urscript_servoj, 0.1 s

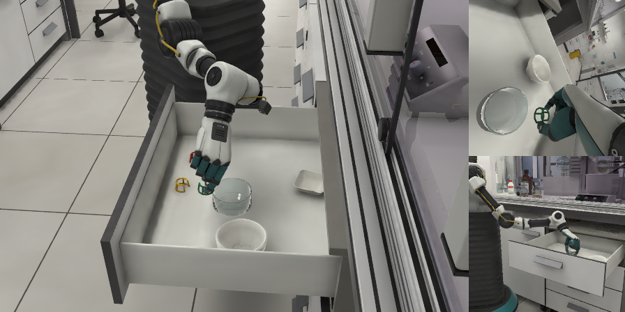R joints 37 12 60 -25 -67 24, 586 -441 89, -19 -32 -93, 86 -51 0, 14, tips 16 27 124, 15 69 125, 6 44 66, -10 41 60, -21 40 54. Torso joints 281. Camera 1294 -947 776, -63 52 -58, 64 77 -1
servoj([0.6445, 0.2045, 1.0508, -0.4339, -1.1742, 0.4192])
rq_move(217)
set_thumb([0.016, 0.027, 0.124])
set_index([0.015, 0.069, 0.125])
set_middle([0.006, 0.044, 0.066])
set_ring([-0.010, 0.041, 0.060])
set_little([-0.021, 0.040, 0.054])
set_torso([0.281])

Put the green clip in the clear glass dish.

servoj([0.6535, 0.1288, 1.0346, -0.5111, -1.1792, 0.4494])
rq_move(255)
set_thumb([0.015, 0.032, 0.123])
set_index([0.015, 0.064, 0.124])
set_ring([-0.010, 0.042, 0.059])
